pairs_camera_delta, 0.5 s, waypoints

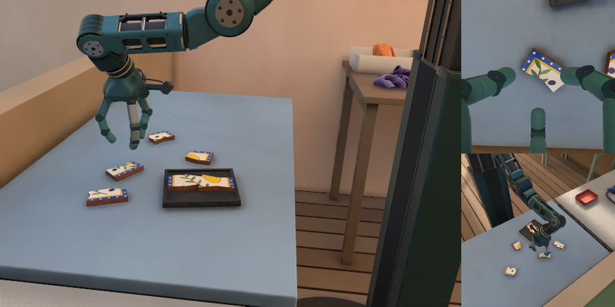R -231 -36 1014, -3 92 38, -55 30 -78, 57, tips 0 -37 153, 32 18 152, -32 18 152. Base. Camera 452, 3 -92 -39

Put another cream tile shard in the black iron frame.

position x=-1 y=+34 z=+14 rotation rx=+0.0 ry=+0.0 rz=+0.1 grip=+1 thumb thumb_x=+0 thumb_y=+1 thumb_z=+0 index index_x=-1 index_y=+0 index_z=+0 middle middle_x=+1 middle_y=+0 middle_z=+0
